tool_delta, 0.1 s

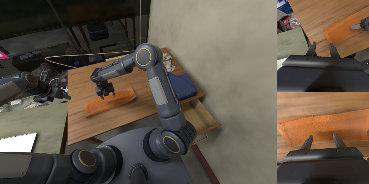R -218 649 376, 0 100 0, 93 0 36, 71. L -435 523 298, 4 97 25, 99 0 -16, 45. Base. Head -17 57. Camera 1504, 0 84 54, 100 0 0

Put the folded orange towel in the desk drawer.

R501500512 L500500500 B500500500
